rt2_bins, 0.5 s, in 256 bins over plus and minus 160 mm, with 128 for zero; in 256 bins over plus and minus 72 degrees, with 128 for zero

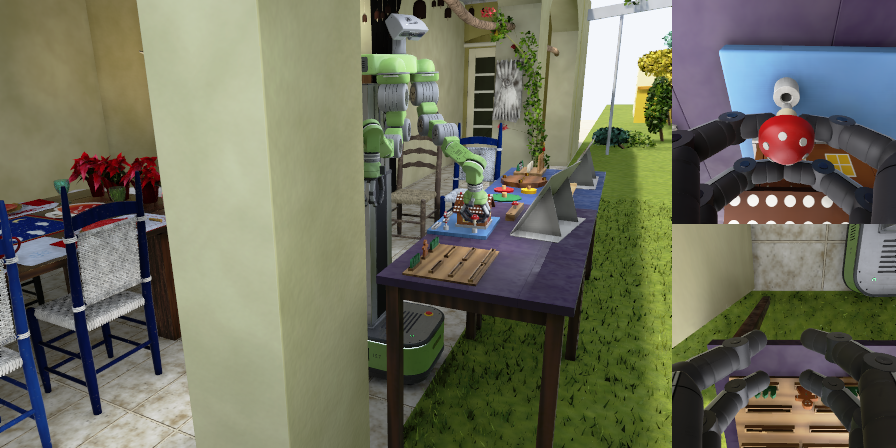R 145 -568 1014, 1 -1 -100, -1 100 -1, 25, tips 18 -20 147, 18 21 147, -18 20 147, -18 -20 146. L 434 -162 863, 0 27 -96, -100 0 0, 9, tips 18 14 131, 18 -11 131, -18 -5 130, -18 6 130. Base. Camera 890 -2220 1447, -46 84 -27, 88 47 -4

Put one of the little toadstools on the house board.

0 128 128 128 128 128 128 206 128 128 128 128 128 128 128 128 128 128 128 128 128 128 126 128 128 128 255 128 131 130 127 124 130 128 124 131 128 132 130 128 128 128
